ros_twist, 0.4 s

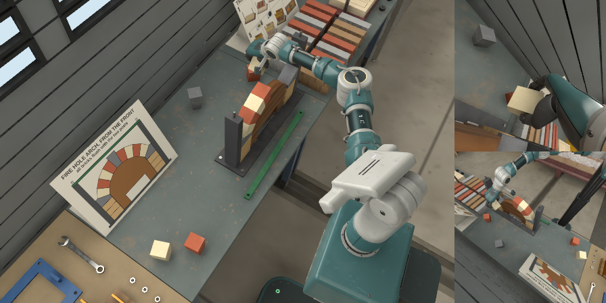R 553 -696 238, -9 -36 -93, 98 -22 -1, 50, tips 15 14 124, 24 78 125, 6 79 125, -10 43 56, -22 41 51. Base. Camera 194 341 1369, 22 -46 -86, -90 -44 1

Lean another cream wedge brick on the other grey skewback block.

twist: {linear: {x: -0.177, y: -0.077, z: -0.010}, angular: {x: 0.33, y: -0.07, z: 0.11}}
gripper: {position: 0.035}
thumb: {thumb_x: 0.000, thumb_y: 0.000, thumb_z: 0.000}
index: {index_x: 0.000, index_y: 0.000, index_z: 0.000}
middle: {middle_x: 0.000, middle_y: 0.000, middle_z: 0.000}
ring: {ring_x: 0.000, ring_y: 0.000, ring_z: 0.000}
little: {little_x: 0.000, little_y: 0.000, little_z: 0.000}
cmd_vel: {linear: {x: 0.000, y: -0.001}, angular: {z: -0.001}}
